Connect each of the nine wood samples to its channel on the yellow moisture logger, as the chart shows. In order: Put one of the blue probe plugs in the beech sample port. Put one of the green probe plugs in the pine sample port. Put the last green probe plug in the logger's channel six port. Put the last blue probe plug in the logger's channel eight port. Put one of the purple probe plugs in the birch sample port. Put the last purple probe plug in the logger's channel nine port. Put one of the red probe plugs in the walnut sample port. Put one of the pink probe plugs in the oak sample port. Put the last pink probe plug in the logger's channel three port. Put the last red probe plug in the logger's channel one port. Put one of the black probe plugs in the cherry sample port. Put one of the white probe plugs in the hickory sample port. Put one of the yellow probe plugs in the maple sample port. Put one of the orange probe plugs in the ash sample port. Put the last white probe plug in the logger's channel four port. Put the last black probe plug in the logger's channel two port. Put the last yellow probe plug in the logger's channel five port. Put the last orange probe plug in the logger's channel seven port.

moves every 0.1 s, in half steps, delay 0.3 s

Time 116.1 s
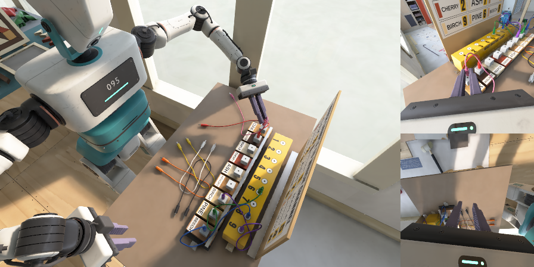C554 R443659278519597518433500574033e356607261 L561678392530550419406499465012e492614495

L500506500
L500514500
L500518500
L500518500
L500518500
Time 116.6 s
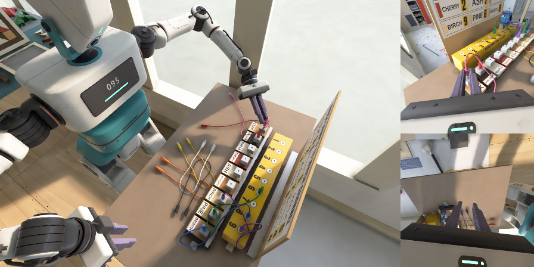C554 R443659278519597518433500574033e356607261 L562678392530550419406499465012e493614495

hold
hold
hold
L499514498503500501500
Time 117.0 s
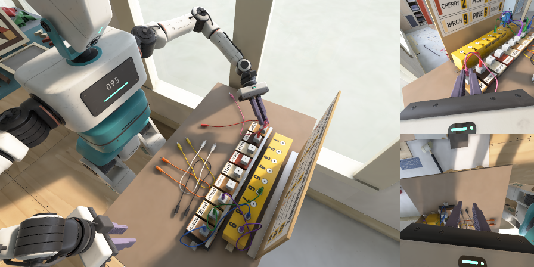C554 R442659278519596518433500574033e356607261 L562681392530550419406499465012e493615494

L499524498
L499530498503500501500
L499536498
L499532498
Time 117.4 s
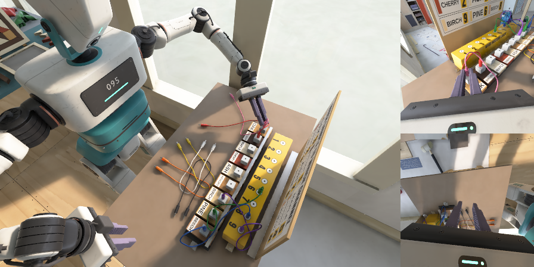C554 R442659278519596518433500574033e356607261 L562681392530550419406500465012e493616494

L499528498506500503500
L499520498
L499512498504500503500
L499502498
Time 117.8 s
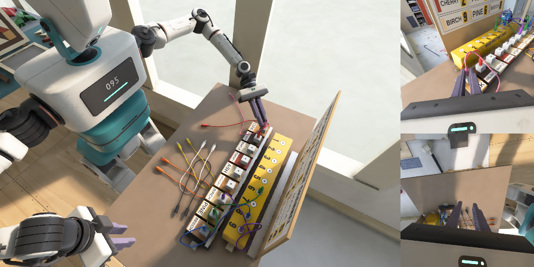C554 R442659278519596518433500574033e356607261 L562682392531549418406500465012e493617494

L499494498501502502500
hold
hold
hold
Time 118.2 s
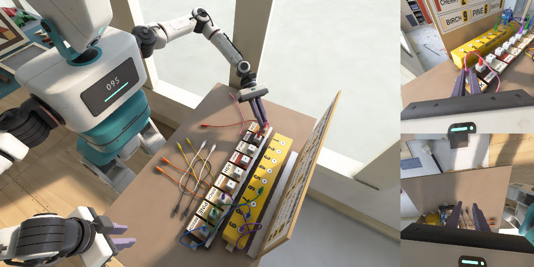C554 R442659278519597518433500574033e356607261 L562682392530550419406500465012e493616494

hold
L498498501
L498502501499500498515
hold
